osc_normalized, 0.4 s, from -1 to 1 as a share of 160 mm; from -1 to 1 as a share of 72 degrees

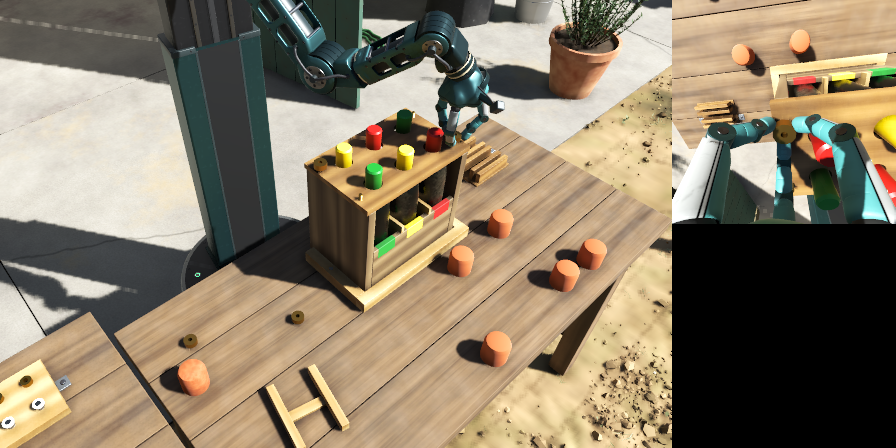R 487 308 291, 0 0 -100, -43 -90 0, 23, tips 0 -20 151, 17 10 152, -16 10 152. Base. Camera 1212 -408 1037, -60 35 -72, 51 86 0

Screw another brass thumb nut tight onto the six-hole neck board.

[-0.002, -0.003, -0.005, 0.003, 0.000, 0.308, 0.66, 0.000, -0.021, 0.007, 0.033, 0.014, 0.014, -0.036, 0.022, 0.014, 0.000, 0.000, 0.000]
